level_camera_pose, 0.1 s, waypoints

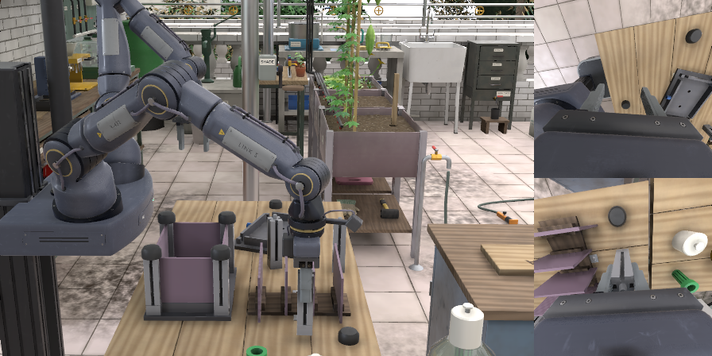R 74 567 1122, 0 100 0, -6 0 -100, 30. L -212 466 1840, 0 100 0, 97 0 -26, 66. Base. Camera 673, 0 29 96, 100 0 0
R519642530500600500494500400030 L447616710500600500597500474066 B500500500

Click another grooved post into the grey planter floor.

R519629533500600500494500400000
